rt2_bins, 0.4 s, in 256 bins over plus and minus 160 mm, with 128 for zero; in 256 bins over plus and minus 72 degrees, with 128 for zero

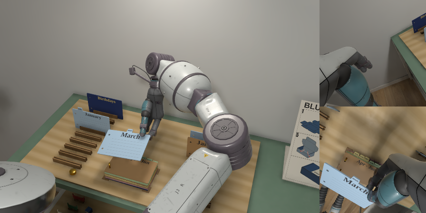R 682 -170 180, -94 10 -32, 30 -19 -93, 0, tips 21 50 153, 33 68 155, 9 68 154. L 632 493 243, 0 0 -100, -100 0 0, 119, tips 21 13 152, 30 -130 154, 6 -130 154. Base. Camera -190 -407 985, 78 16 -61, 21 -98 1

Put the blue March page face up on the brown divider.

0 130 113 96 129 153 126 255 128 128 128 128 128 128 128 128 128 128 128 128 128 128 128 0 128 128 128 128 128 128 128 128 128 128 128 128
